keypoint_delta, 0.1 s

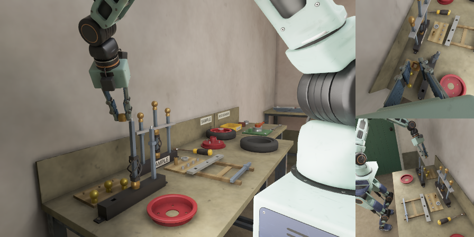R -184 92 739, 1 82 57, 100 0 -2, 27. Base. Camera 369, 0 15 99, 100 3 0

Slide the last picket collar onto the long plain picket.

R522475474528501499475500500 B500500500
